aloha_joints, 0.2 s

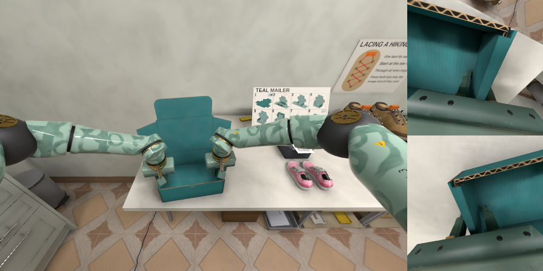R joints 99 11 -121 76 -105 66 -141, 548 -62 882, 15 2 -99, -16 99 0, 34. L joints 100 28 -123 90 -111 66 -124, 518 168 870, 11 1 -99, -17 99 0, 20. Torso joints 346. Base. Head 0 38. Camera 150 0 1395, 79 0 -62, 0 -100 0
[1.745, 0.482, -2.153, 1.572, -1.944, 1.150, -2.164, 0.18, 1.728, 0.193, -2.118, 1.335, -1.839, 1.144, -2.457, 0.31, 0.346, 0.000, 0.000, 0.000, -0.002, 0.662]

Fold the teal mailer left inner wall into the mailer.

[1.743, 0.482, -2.154, 1.575, -1.956, 1.144, -2.148, 0.36, 1.727, 0.193, -2.117, 1.332, -1.837, 1.145, -2.459, 0.36, 0.346, 0.000, 0.000, 0.000, 0.000, 0.664]
